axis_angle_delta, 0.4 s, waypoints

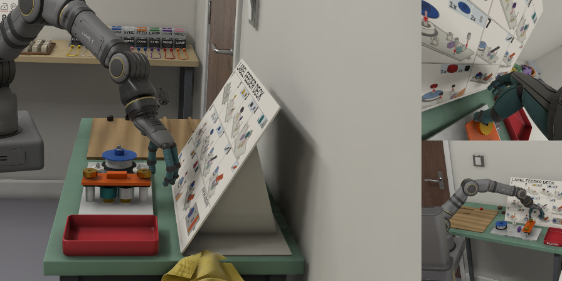R 337 -534 76, 0 0 -100, 26 -96 -1, 52, tips 15 4 105, 20 68 106, 5 69 106. Base. Camera -42 -1750 541, 35 89 -29, 93 -35 5

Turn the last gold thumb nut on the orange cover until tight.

position: -2.9 -1.0 -0.1; rotation: -0.65 -0.67 -0.36 0.2; gripper: 4.4; thumb: -0.1 0.8 0.0; index: 0.0 0.0 0.0; middle: 0.0 0.0 0.0
base: 0.0 0.0 0.0
